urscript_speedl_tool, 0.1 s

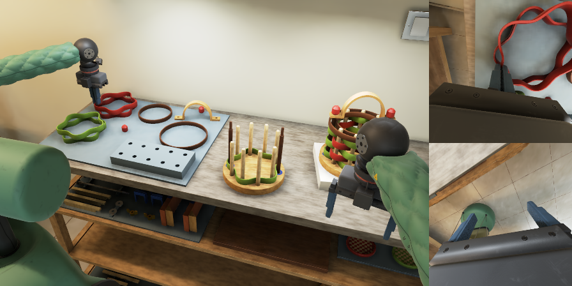R 300 580 540, 0 100 0, 85 0 -53, 110. L -478 666 1277, -1 100 0, 93 1 -37, 3. Camera 718, -1 57 82, 100 1 0

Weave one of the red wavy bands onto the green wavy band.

speedl(in_tool([0.000, 0.000, 0.000, 0.00, 0.00, 0.00]), a=5) # right
rq_move(0) # right
speedl(in_tool([-0.003, 0.003, -0.082, 0.00, 0.00, 0.00]), a=5) # left
rq_move(254) # left
